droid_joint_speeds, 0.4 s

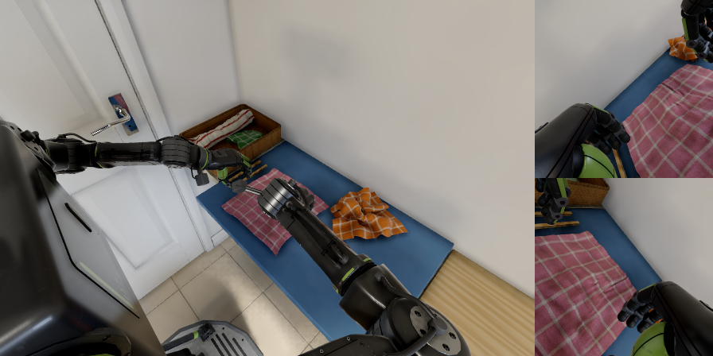R joints 66 21 -90 102 32 -69 66, 467 26 84, 0 0 -100, 92 39 0, 42, tips 15 18 124, 21 75 125, 4 75 126, -13 75 121, -28 77 109. L joints 11 55 -35 124 16 -56 47, 449 230 88, 22 -3 -97, -96 17 -23, 42, tips 15 -19 124, 21 -76 125, 4 -75 125, -12 -76 122, -28 -78 109. Torso joints 476. Base. Camera 162 -265 669, 44 54 -72, 75 -66 -4

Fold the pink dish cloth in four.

[0.02, -0.18, 0.02, -0.34, -0.01, -0.06, 0.17, 0.56, 0.000, 0.000, 0.000, 0.000, 0.000, 0.000, 0.000, 0.000, 0.000, 0.000, 0.000, 0.000, 0.000, 0.000, 0.000, 0.62, -0.28, -0.24, -0.55, 0.62, -0.27, -0.54, 0.56, 0.000, 0.000, 0.000, 0.000, 0.000, 0.000, 0.000, 0.000, 0.000, 0.000, 0.000, 0.000, 0.000, 0.000, 0.000, 0.002, 0.000, 0.000, 0.000]
